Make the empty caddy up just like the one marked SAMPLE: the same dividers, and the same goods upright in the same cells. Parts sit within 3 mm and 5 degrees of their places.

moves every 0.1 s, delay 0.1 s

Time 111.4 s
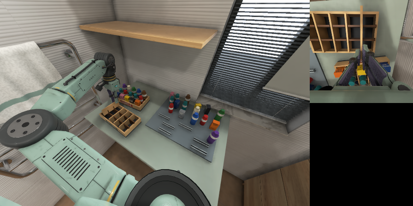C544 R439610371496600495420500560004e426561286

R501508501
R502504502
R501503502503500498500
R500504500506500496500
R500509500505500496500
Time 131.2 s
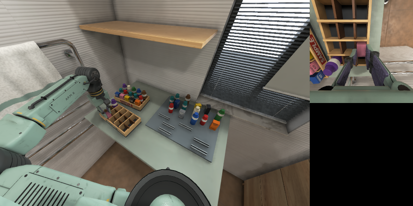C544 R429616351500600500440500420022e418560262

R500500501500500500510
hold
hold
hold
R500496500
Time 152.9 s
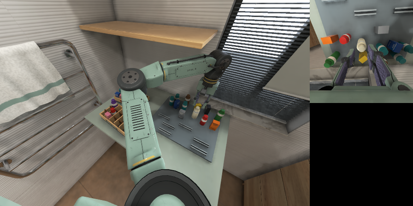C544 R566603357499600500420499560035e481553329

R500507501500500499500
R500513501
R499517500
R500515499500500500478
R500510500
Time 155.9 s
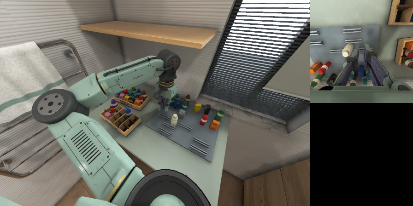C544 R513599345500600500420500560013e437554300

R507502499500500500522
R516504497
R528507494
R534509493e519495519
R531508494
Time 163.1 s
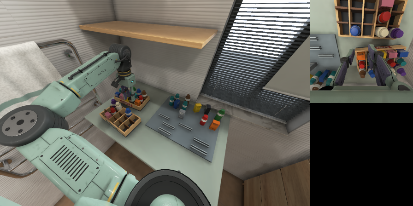C544 R470599366499600500416499554037e428555288

R555502500500496499500e515496523
R554503500500496499500e517495524
R555503500500496499500e519495525
R555503500500496500500e522494526
R555503500500496500500e525494527
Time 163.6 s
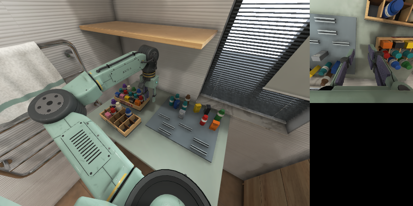C544 R497600366500600500412500548037e436553299

R554503500500496499500e526496526
R553503500500496499500e528497526
R555503500500495499500e531497526
R554502501500495499500e533496525
R555503500500496500500e537497525
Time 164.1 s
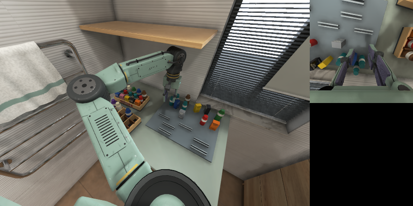C544 R526602366500600499408500540037e451550313

R555503500501496500500e538498523
R556503500501496499500e540499521
R554502500500496499500e541499519
R553502500500496499500e543499517
R554503500501496500500e545500515
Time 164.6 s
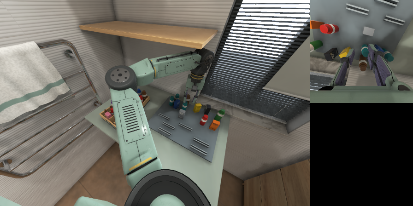C544 R559603366500600499405500532037e478549327

R554503500501496500500e547502513
R552502500500496499500e545502509
R549501500500496499500
R536501500
R523501500501499500500
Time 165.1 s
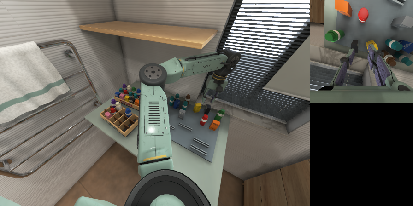C544 R584604366500600499403500526037e499550332

R510501501
hold
hold
hold
R500504500500497499500
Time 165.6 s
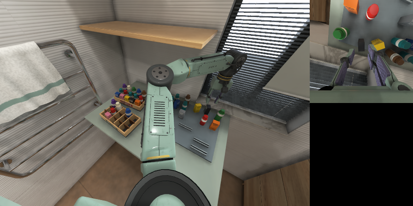C544 R588605366500600500403500525037e505551332

R500510500500496499500
R499519500500497500500
R500525500e498508502
R501524500
R500518500500500500478
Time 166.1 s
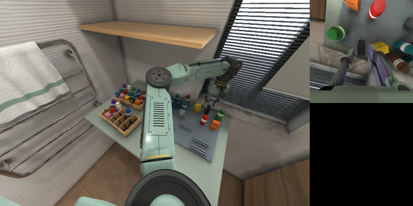C544 R588614366500600500402500521037e504555333

R500510500
R500504500
hold
hold
hold
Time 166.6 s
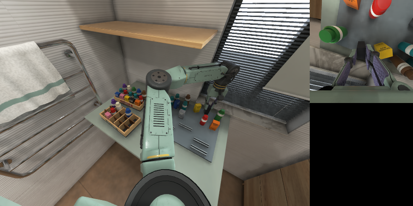C544 R588617366500600500402500521022e503556334

hold
hold
R500493500
R500485500
R499472500
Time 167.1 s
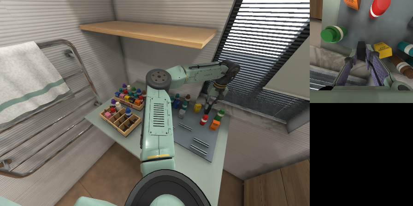C544 R588614366500600500402500521022e503555333

R496464499e499480494
R486465497500497500500
R475473495500494500500
R462485493500491500500
R454495490500489500500
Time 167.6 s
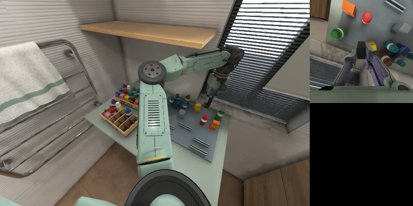C544 R580599364501600500401501515022e498548331

R450499489499488500500e451504491
R449500489499488501500e453507489
R448501489499488501500e454503485
R449500489499488501500e455499480
R449500489499488500500e456499477
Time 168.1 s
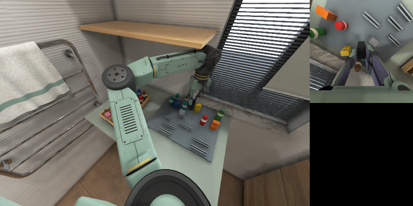C544 R550599358500600501400500491022e467547322

R448501489499487500500e457499474
R448501489499487500500e458500471
R449501489499488501500e461501469
R449501489499488501500e464502468
R449501489499488500500e465502465
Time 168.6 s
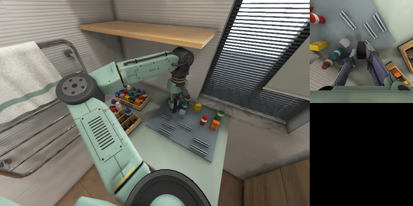C544 R522599352500600500405500468022e444548306

R449501489500488500500
R449502489500488501500
R449503489499488501500
R449503489499487500500e476504460
R448503489499487500500e479503459
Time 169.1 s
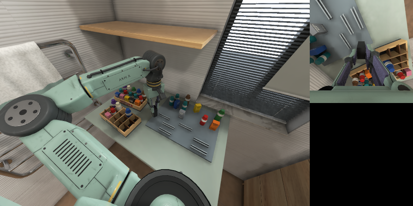C544 R497600347500600500414500449022e431550289

R449502489500488501500e481505460
R449502489500488501500e486498459
R449502489500488500500e489497459
R449502489500488500500e491501463
R449502489499488501500e492504466
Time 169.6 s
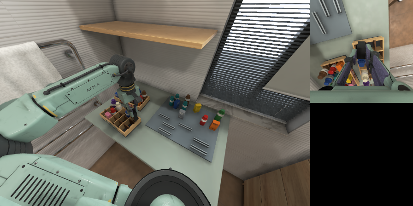C544 R466601340501600501430501429022e420552263

R454501490499489501500e495503472
R462501492500491501500e497503478
R475503495500494501500e498502486
R488505497500497500500
R495504499
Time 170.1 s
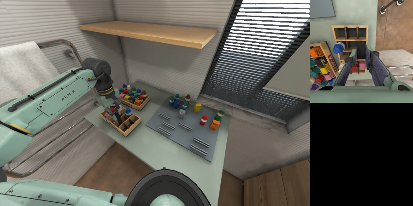C544 R449603336500600500440500420022e418554252

hold
hold
hold
R501507501
R501514501
R500521501
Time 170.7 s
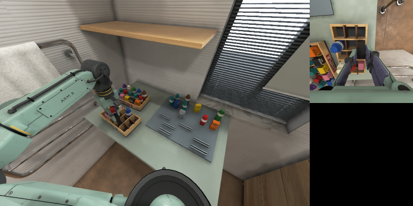C544 R449605337500600500440500420022e418556252

R500525501
R500523500
R500517500e499505499
R500509500
hold
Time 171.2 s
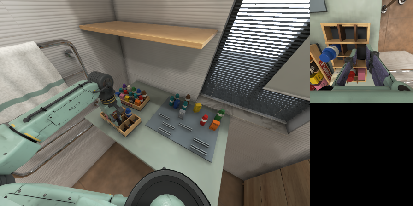C544 R449616337500600500440500420022e417560252

hold
R500500500500500500510
hold
hold
hold
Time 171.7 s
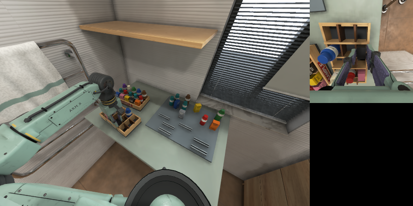C544 R449616337500600500440500420032e417560252

R500496500
R500489500
R501479501
R504468503500501500500
R514467508500504500506
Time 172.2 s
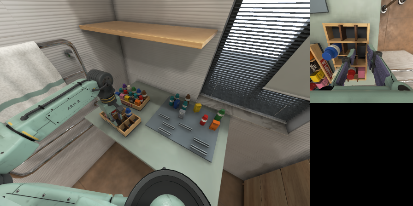C544 R449609337500600500440500420032e418556253

R526477515500507500500e507484524
R536488522500510500500
R543497526500512500500
R546502528500513500500
R547503529500513500500e516497547
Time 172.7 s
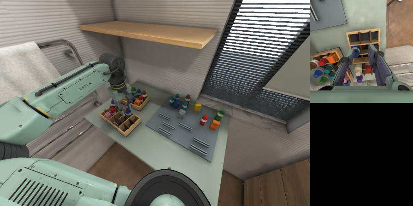C544 R464601346500600500429500429038e421552267

R548503529500513500500e519496546
R547503528501512500500e522499545
R546503528501512500500e524501543
R547502529501513500500e527501543
R547502528500513500500e530502542
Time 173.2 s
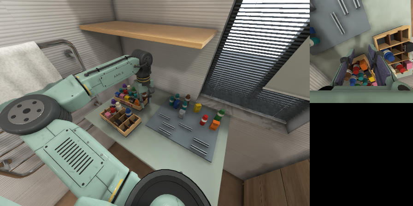C544 R492603363500600500413499450038e436551297

R547503528500513499500e532503539
R547504528501513499500
R548503529501513500500
R545502528501512500500
R544502527501512499500e539503528
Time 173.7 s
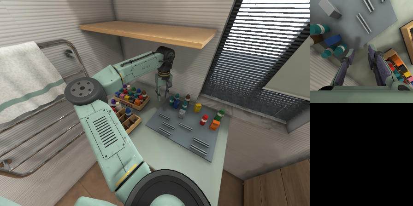C544 R518604378500600499404499472038e456553318

R535502521501510500500
R524501515501507500500
R513501509
R505500504501501499500
hold
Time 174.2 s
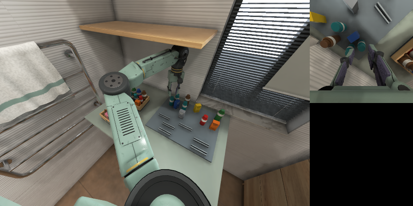C544 R532605386500600499401500485038e467554324

hold
hold
R498504499
R498508499
R498514500
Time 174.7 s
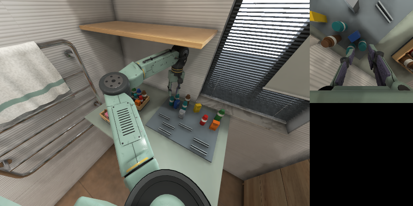C544 R532606386500600500401500485038e466555324

R499518500
R500517499
R500512500500500500478
R500506500
R500503500
